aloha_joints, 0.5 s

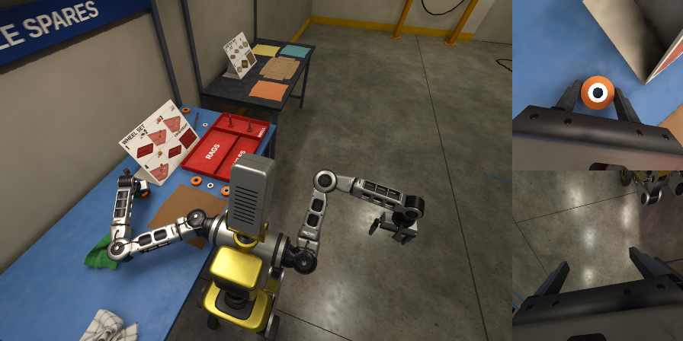R joints 129 -3 82 99 50 92 80, 246 -512 142, 0 0 -100, 0 100 0, 110. L joints 94 136 -77 110 -92 81 12, 160 637 21, 35 27 -90, 62 -79 0, 59. Torso joints 234. Base. Camera -340 -172 1005, 64 23 -74, 34 -94 0
[1.634, 2.379, -1.336, 1.920, -1.606, 1.406, 0.206, 0.53, 2.248, -0.055, 1.429, 1.737, 0.875, 1.609, 1.394, 1.00, 0.234, 0.000, 0.000, 0.000]

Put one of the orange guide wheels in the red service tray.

[1.619, 2.373, -1.292, 1.915, -1.587, 1.434, 0.209, 0.42, 2.248, -0.053, 1.430, 1.736, 0.876, 1.608, 1.394, 1.00, 0.234, 0.000, 0.000, 0.000]
